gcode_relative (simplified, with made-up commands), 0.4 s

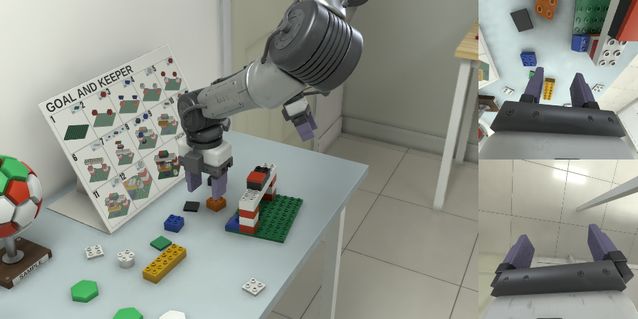R -101 -195 684, -37 36 -85, 37 90 22, 94. L 279 327 862, -1 0 -100, -75 67 1, 48. Base. Camera 393 1302 1492, -16 -85 -50, -98 19 -1

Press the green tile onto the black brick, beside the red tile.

T2 G91 G1 X73.5 Y16.7 Z-34.8 A-0.2 B0.0 C-6.9 S47.9
